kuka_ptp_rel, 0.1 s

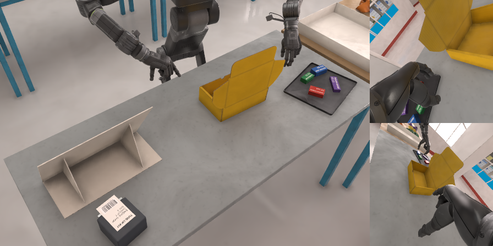R joints 37 80 -45 100 122 -56 -64, 402 -343 193, 8 16 -98, 41 89 18, 72, tips 15 -12 123, 16 106 124, 6 44 74, -10 40 67, -21 39 60. L joints 38 61 -50 116 49 -59 29, 442 245 134, 0 0 -100, -94 35 0, 57, tips 15 -12 124, 23 -85 125, 6 -84 125, -10 -40 66, -21 -39 60. Torso joints 393. Base. Camera 1461 -743 1117, -62 29 -73, 41 91 1

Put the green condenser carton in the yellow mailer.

R: GRIP(71.2)
L: PTP_REL {A1 -0.42, A2 0.40, A3 0.80, A4 -1.04, A5 -0.98, A6 -0.53, A7 2.68}
L: GRIP(55.3)
